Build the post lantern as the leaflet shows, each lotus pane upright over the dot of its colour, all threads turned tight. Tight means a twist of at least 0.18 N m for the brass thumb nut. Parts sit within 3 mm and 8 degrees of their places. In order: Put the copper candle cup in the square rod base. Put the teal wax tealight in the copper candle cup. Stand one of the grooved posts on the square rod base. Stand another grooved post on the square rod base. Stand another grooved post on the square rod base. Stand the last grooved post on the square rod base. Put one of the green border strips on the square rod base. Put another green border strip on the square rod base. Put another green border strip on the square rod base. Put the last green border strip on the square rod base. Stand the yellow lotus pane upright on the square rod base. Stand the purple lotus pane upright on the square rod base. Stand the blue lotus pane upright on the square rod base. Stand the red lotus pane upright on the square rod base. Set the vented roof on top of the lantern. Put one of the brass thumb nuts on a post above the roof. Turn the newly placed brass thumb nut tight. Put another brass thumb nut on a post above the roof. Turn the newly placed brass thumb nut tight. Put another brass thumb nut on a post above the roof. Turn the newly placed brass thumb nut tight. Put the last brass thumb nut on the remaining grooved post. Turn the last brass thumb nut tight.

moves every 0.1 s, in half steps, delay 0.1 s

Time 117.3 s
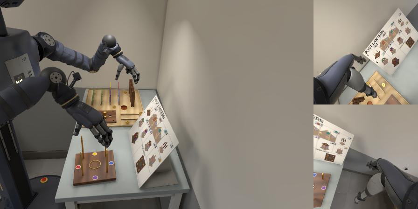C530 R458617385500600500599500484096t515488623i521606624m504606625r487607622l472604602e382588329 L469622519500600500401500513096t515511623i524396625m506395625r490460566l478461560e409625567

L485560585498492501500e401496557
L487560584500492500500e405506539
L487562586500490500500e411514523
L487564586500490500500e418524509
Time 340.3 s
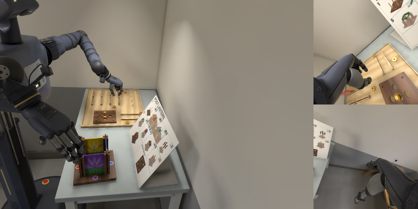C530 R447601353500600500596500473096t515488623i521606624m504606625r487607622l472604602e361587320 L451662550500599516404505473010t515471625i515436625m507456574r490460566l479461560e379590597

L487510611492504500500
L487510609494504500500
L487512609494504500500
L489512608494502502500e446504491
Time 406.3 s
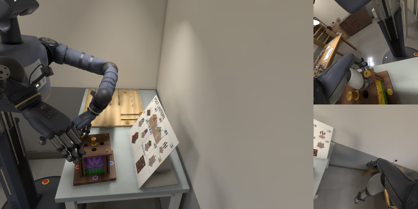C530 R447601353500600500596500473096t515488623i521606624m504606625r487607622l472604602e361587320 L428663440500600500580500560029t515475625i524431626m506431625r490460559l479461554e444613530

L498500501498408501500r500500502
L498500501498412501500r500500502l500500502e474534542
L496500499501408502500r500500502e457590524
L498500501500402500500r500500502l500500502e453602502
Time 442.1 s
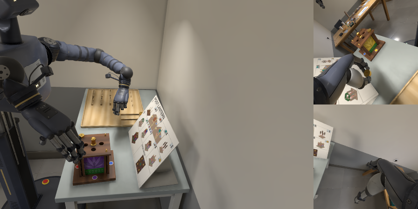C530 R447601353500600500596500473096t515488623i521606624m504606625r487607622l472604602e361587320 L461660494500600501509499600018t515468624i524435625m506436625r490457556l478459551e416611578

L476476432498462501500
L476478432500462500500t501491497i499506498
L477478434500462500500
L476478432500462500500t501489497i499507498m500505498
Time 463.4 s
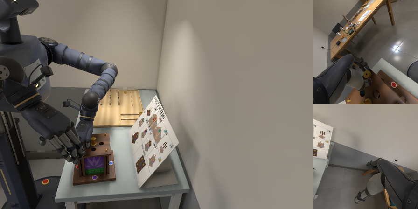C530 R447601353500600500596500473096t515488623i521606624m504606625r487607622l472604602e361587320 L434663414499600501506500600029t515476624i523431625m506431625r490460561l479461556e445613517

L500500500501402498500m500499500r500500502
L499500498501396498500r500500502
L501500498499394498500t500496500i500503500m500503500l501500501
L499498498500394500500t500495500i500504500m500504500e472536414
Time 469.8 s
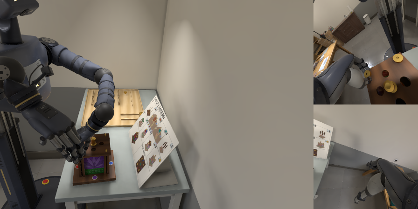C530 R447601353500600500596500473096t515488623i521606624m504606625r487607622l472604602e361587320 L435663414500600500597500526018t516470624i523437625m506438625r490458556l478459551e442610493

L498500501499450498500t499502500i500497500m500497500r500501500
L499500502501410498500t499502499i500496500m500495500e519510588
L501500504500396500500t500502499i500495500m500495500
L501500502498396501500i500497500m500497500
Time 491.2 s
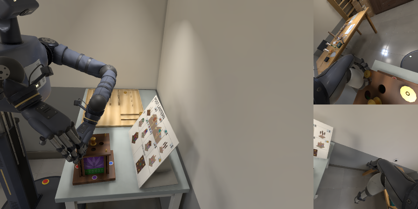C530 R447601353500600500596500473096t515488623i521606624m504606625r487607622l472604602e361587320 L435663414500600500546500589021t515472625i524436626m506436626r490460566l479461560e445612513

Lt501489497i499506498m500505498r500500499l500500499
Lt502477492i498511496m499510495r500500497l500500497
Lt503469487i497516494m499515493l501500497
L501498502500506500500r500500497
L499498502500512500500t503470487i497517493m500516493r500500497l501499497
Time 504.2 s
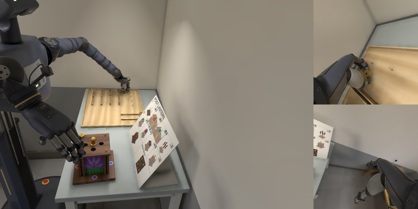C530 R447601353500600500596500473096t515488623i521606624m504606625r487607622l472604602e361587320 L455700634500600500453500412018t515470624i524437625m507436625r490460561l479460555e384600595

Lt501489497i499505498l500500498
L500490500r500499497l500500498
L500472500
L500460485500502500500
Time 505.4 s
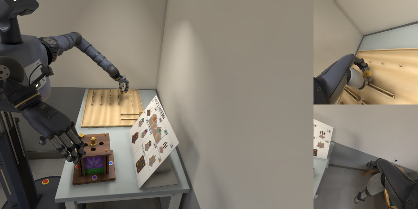C530 R447601353500600500596500473096t515488623i521606624m504606625r487607622l472604602e361587320 L455684601500600500439500421018t516469624i524437625m506436625r490457556l478458551e373593598

L500478397500518500500
L500480397499518502500
L500480397499518502500t501488496i499506498m500507497
L500480397500518500500t501489497m500506498
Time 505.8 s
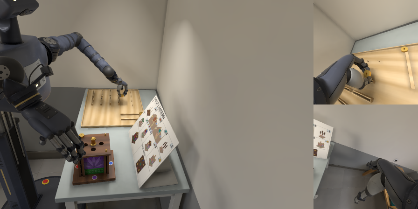C530 R447601353500600500596500473096t515488623i521606624m504606625r487607622l472604602e361587320 L456679578500600500429500429018t516469624i524437625m506436625r490457556l478458551e375594597

L500478397500518500500t501490497i499505498e538508494
L500478397498518501500e545508490
L502478396498518501500t501489497e551508489
L498480397501518502500i499505499
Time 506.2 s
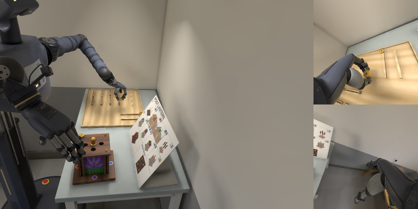C530 R447601353500600500596500473096t515488623i521606624m504606625r487607622l472604602e361587320 L456674556500600500420500440018t516470624i524437625m507436625r490457556l478458551e383596596

L500478397500518500500
L500478397498520501500
L498478397498520501500
L500476397500518500500
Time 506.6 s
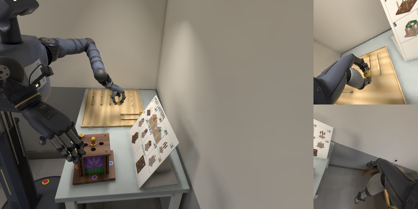C530 R447601353500600500596500473096t515488623i521606624m504606625r487607622l472604602e361587320 L456670536500600500413500450018t516470624i524437625m507436625r490457556l478458551e396599592

L500478397500518500500e584510451
L500478397500518500500
L498476397500518500500
L498476395499518502500
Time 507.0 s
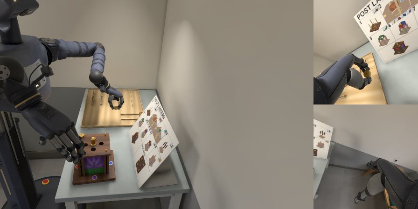C530 R447601353500600500596500473096t515488623i521606624m504606625r487607622l472604602e361587320 L456665511500600500407500464018t516470624i524437625m507436625r490457556l478458551e414602581

L498476397501518502500e575510423
L498476397500518500500e572502417
L498478397500516500500e565502415
L498478397498516501500e556502411
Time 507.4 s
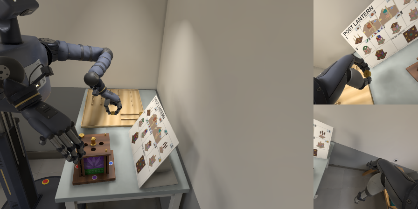C530 R447601353500600500596500473096t515488623i521606624m504606625r487607622l472604602e361587320 L455660488500600500403500477018t516470624i524437625m507436625r490457556l478458551e430605565

L498478395498516501500e551498408
L498480397500516500500e543500404
L498482397499514498500e537498404
L498488405499512498500e527500414
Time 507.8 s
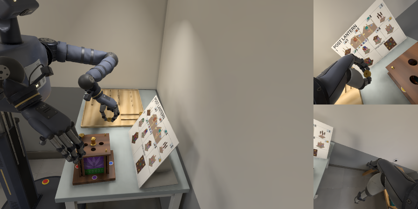C530 R447601353500600500596500473096t515488623i521606624m504606625r487607622l472604602e361587320 L455655465499600500401499488018t516470624i524437625m507436625r490457556l478458551e441605545

L499494418500512500500e518502427
L499502438498510501500e510500442
L498508461e505502464
L499510482t501490498e502504483
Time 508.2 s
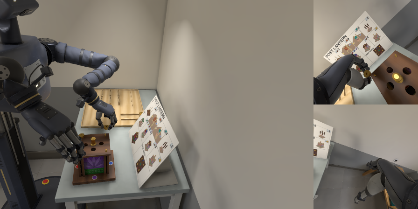C530 R447601353500600500596500473096t515488623i521606624m504606625r487607622l472604602e361587320 L455654450500600501400500496018t516470624i524437625m507436625r490457556l478458551e446604528

L499506496500502500500e499506496
hold
Lt501489497
hold
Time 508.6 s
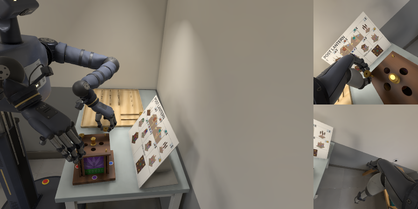C530 R447601353500600500596500473096t515488623i521606624m504606625r487607622l472604602e361587320 L455656448500600500400500497018t516470624i524437625m507437625r490457556l478458551e446605526

hold
L498512499
L493524498498500499500
L496526499
L498518501
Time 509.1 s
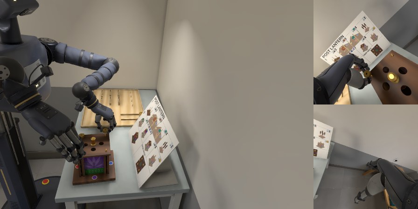C530 R447601353500600500596500473096t515488623i521606624m504606625r487607622l472604602e361587320 L454658447500600500400500497018t516470624i524437625m507436625r490457556l478458551e446607526

L500514500
L500514500
hold
hold
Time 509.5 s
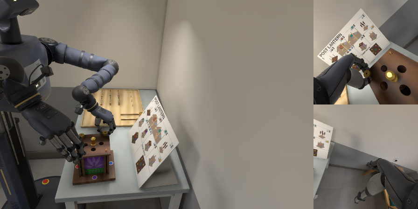C530 R447601353500600500596500473096t515488623i521606624m504606625r487607622l472604602e361587320 L454662447500600499400500497018t516470624i524437625m507436625r490457556l478458551e445609526

hold
L498502501501544502500m499506498e499476537
L498502501501588502500t501491498i500504499
L499500502500604500500t501489497i500505499
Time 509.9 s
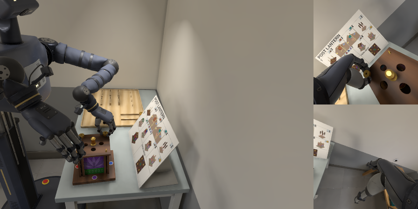C530 R447601353500600500596500473096t515488623i521606624m504606625r487607622l472604602e361587320 L454662447500600500400500509018t516470624i523438625m506436625r490457556l478458551e445607529

L499500504500604500500t501488496i499505498m500507497e482458583
L501502502498598501500t500486496i499506498
L500502500498592501500t500488496e493438535
L501500502498582501500t499486496i499507498
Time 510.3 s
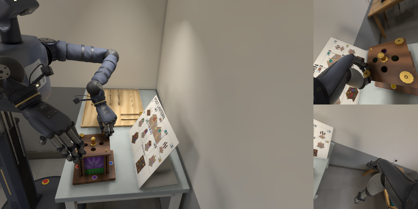C530 R447601353500600500596500473096t515488623i521606624m504606625r487607622l472604602e361587320 L454662448500600501434499575017t517469624i524437625m506437625r490457556l478458551e442598545

L501500502498568501500m500508497
L502500501498558501500
L502500501500556500500t500488497i499506499m500507498
L502500499500560500500t499489497i499505499m500506498e502538493
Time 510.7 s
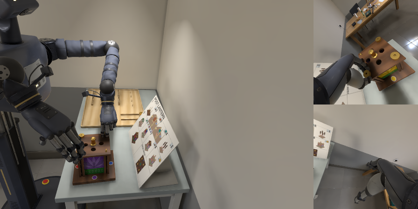C530 R447601353500600500596500473096t515488623i521606624m504606625r487607622l472604602e361587320 L454662448500600500482500598017t516469624i524438625m506437625r490457556l478458551e442587546

L502500499500564500500t499488496i499506498e498580499
L502500499498568501500t499487496e498586486
L502502499500580500500t499488496i499505498
L502500499502594499500t498487496
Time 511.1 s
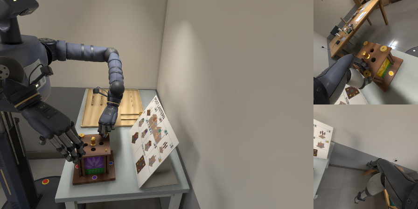C530 R447601353500600500596500473096t515488623i521606624m504606625r487607622l472604602e361587320 L454662448500600499528501596017t517469624i524438625m506437625r490457556l478458551e442599545

L501500498502604499500t499486496i499507498m500508497
L503500497500606500500t499487496m500507497e519504404
L501500498500580500500t499494498i499503499m500503499
L501500498502542499500t499500500i500499500m500499500
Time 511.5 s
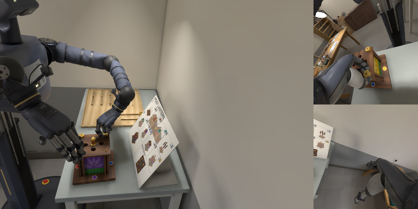C530 R447601353500600500596500473096t515488623i521606624m504606625r487607622l472604602e361587320 L455662448500600499585500552017t517469624i524437625m506437625r490457556l478458551e446604528

L499500498502486499500t499502500i500498500m500498500
L499500498502432499500t499503500i500497500m500497500
L498500501500402500500t499503500i500497500m500496500e484496589
L497498503500396500500i500497500
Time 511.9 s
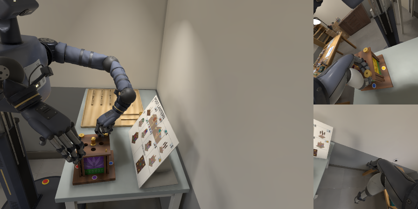C530 R447601353500600500596500473096t515488623i521606624m504606625r487607622l472604602e361587320 L455662447500600500587500550022t517472624i524435625m506435625r490457556l478458551e446605529

L497496503500404500500r500500501l500500501
L498498501498416501500t499501500m500499500r500502504l500502504e487458555
L500500500498424501500t499501500i499499500m500499500r500501503l500501503
L500500500500430500500t499501500r500502506l500501504
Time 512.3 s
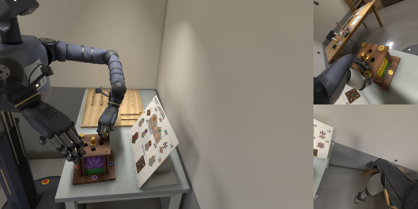C530 R447601354500600500596500473096t515488623i521606624m504606625r487607622l472604602e361587320 L454662447500600500531500595027t517474624i524432625m506432625r490457556l478458551e443599545

L498500499501434502500t499501500r500500504e492502518
L498500499498434501500r500500504l501502504e487550520
L498502501500426500500r500500502l501502503e482592509
L501500502500410500500r500500502l501501503e479610491
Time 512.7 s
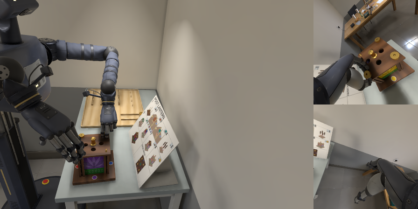C530 R447601353500600500596500473096t515488623i521606624m504606625r487607622l472604602e361587320 L454662447499600500480500598029t516475624i523431625m506431625r490459563l478459556e441599549

L502498501500398500500r500500502
L502498499499394498500r500500502
L501500498501394498500t500496500i500504500m500504500r500501501l500500501
L501500498502394499500
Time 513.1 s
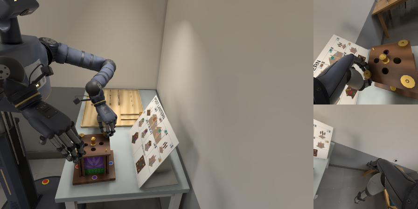C530 R447601354500600500596500473096t515488623i521606624m504606625r487607622l472604602e361587320 L454662448499600499417500556029t515475624i523431625m506431625r490459565l479461559e438617543

L499500498502414499500t500496500i500505500m500504500
L498500501502450501500t500501500i500502500m500501500
L501500502502502501500t500495499i500502499m500502499l500500499e503492497
L501502502502560499500t501489497i500504499m500505498r500500497l500500497e503468551
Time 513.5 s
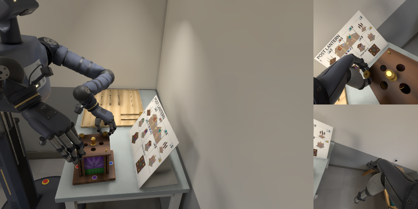C530 R447601353500600500596500473096t515488623i521606624m504606625r487607622l472604602e361587320 L454662447500600498400500499022t515472624i523436625m506434625r490460566l479461560e439625528

L499502502502594499500t501482495i499507498m500508497l501500497
L499500504502604499500r500500497
L501500504500604500500m500507498r500500497l501499497e489454577
L502500501498600501500t498487496i499506498
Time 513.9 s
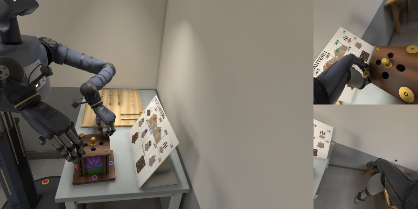C530 R447601353500600500596500473096t515488623i521606624m504606625r487607622l472604602e361587320 L454662447500600500416500554016t517468624i523438625m506436624r490460563l479461557e439618542

L502500501498592501500r500500497e503438536
L502500501498584501500r500500497l500500498
L504500501498578501500
L504500499498576501500r500499497l500500498
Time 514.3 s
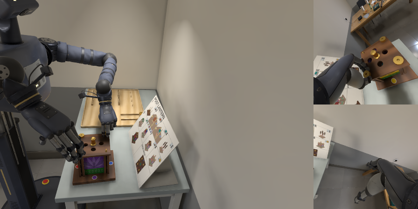C530 R447601353500600500596500473096t515488623i521606624m504606625r487607622l472604602e361587320 L454662447500600500470500595016t517469624i523439624m507436625r490460560l479460554e439606550

L504500499498578501500
L506500498500580500500e509524465
L503500497500588500500t497486496r499499499l500499499
L503500497500598500500
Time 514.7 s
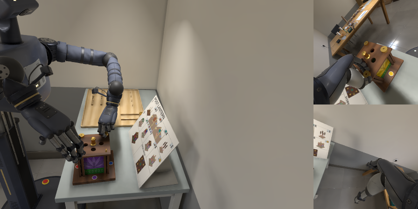C530 R447601353500600500596500473096t515488623i521606624m504606625r487607622l472604602e361587320 L454662448500600500519500598016t517469624i523439624m507437625r490459557l479460552e441607545

L503500497498606501500
L503500495499606502500t496487496i500505499r500499499
L503498495501580502500t498494498i500502499m500503499
L500498494500542500500t500501500i499500500m500499500r500501500
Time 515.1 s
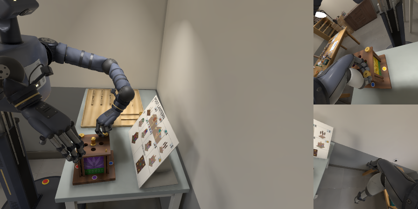C530 R447601354500600500596500473096t515488623i521606624m504606625r487607622l472604602e361587320 L454662448500600499585500552016t517469624i524439624m507436625r490458556l478459551e445610529

L499500496500486500500t500502500i499498500m500498500r500501501e501494510
L499500496500432500500t499503500i500497500m500497500
L500500500500404500500t499503500i500497500m500496500
L501500502498396501500e477500588
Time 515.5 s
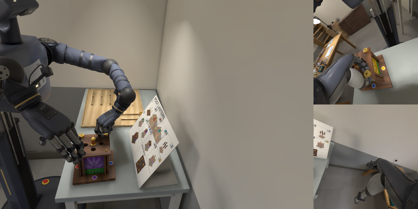C530 R447601353500600500596500473096t515488623i521606624m504606625r487607622l472604602e361587320 L455662447500600500587500550021t518471624i523436625m507435625r490459557l478459551e445609530

L498498501498402501500
L498498499498412501500t499501500i500498500r500500503l501502502
L498500499498418501500t498501500m500499500r500501504l500502505
L498500501498420501500t498501500i500498500l500500504e486500533
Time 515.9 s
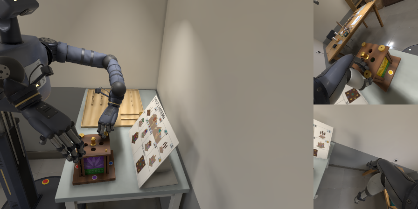C530 R447601354500600500596500473096t515488623i521606624m504606625r487607622l472604602e361587320 L455662447500600500523500597027t517474624i523434625m507432625r490459558l479460552e441608546

L498500501501422502500r500500505l500500503e480542520
L498500501501416502500t499501500i500499500r500500504e471588499
L502500499500404500500r500500504l500500502e470604479
L502500499499396498500
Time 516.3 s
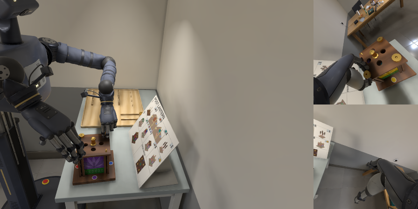C530 R447601353500600500596500473096t515488623i521606624m504606625r487607622l472604602e361587320 L454662447499600500464500593029t516475624i523432625m507431625r490460563l478461556e436616550

L502500499502394499500l500500502
L502500499502392499500t500495500i500503500m500504500r500500501l501501502
L499500498502392499500
L500500500502410499500m500504500
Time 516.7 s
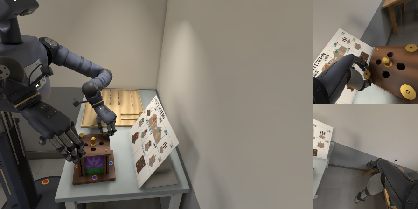C530 R447601353500600500596500473096t515488623i521606624m504606625r487607622l472604602e361587320 L454662447499600499413500550029t515475624i523431625m507431625r490460565l478461558e434630538

L500500500502446499500t500499500i500503500m500504500
L501502502504478501500t500501500
L499502502504494501500i500503501m499500500
Lt501495499i500499500m499501499
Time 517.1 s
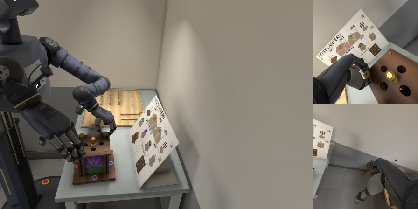C530 R447601353500600500596500473096t515488623i521606624m504606625r487607622l472604602e361587320 L455662447500600499400500497022t515473624i523436625m507435625r490460566l479461559e434636525

Lt501491498i500501499m499503499r500500497l500499498
L500500500500500500500m500503499l501500497
L500500500500520500500i500503499m500504499r500500497l501500497
L502500499500560500500t501492498i499504499r500500497l501499497e505474561
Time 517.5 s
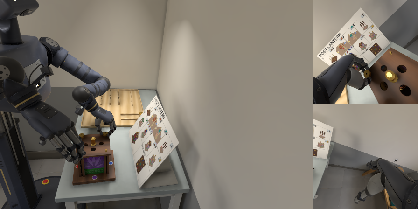C530 R447601353500600500596500473096t515488623i521606624m504606625r487607622l472604602e361587320 L454662447500600500400500497020t515470624i523435625m506436625r490460565l479461558e434636525

L500500500500592500500t501490497m500505498r500500497l500500498
L501500502500604500500t500488497i499503499m500505498r500500497l500500498
L500500500498606501500t500486496i500504499m500506498r500500497l500500498
L500500500498604501500t500485496i499506499l500499498
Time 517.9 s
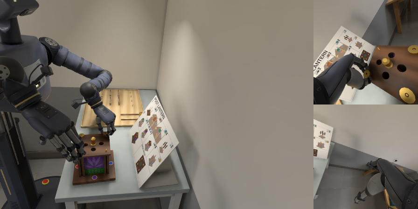C530 R447601354500600500596500473096t515488623i521606624m504606625r487607622l472604602e361587320 L454663447500600501415500553018t516470624i523436624m506437625r490460561l479461555e434629540

L500500500498600501500m500507498r500499497l500499498e511438541
L501500498498594501500m500507497
L501500498499590502500t499485495l500499499
L502500499499588502500r499499499l500499499
